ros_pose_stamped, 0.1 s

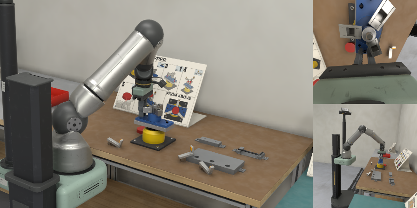R 550 62 964, 0 0 -100, -98 -20 0, 13. Base. Camera -1106 -1050 1691, 80 50 -32, 55 -84 4
pose: {position: {x: 0.5498, y: 0.0622, z: 0.9639}, orientation: {x: 0.774, y: -0.633, z: -0.001, w: 0.001}}
gripper: {position: 0.0128}
base: {forward: 0.0000, left: 0.0000, turn_left: 0.000}

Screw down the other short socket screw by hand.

pose: {position: {x: 0.5500, y: 0.0627, z: 0.9641}, orientation: {x: 0.684, y: -0.730, z: -0.001, w: 0.001}}
gripper: {position: 0.0010}
base: {forward: 0.0000, left: 0.0001, turn_left: 0.000}
